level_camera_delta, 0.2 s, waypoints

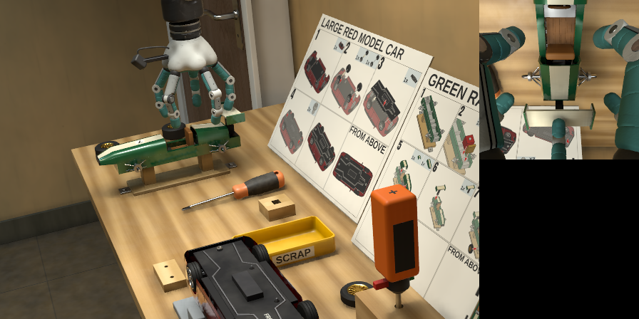R -141 493 1481, -1 100 0, 57 0 82, 112, tips 0 -64 147, 60 -20 147, 37 51 147, -38 52 146, -61 -20 147. Base. Camera 628, -4 38 92, 99 11 0

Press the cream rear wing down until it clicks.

R502488500499501504499t500500500i500500500m500500500r501500501l500500500 B500500500
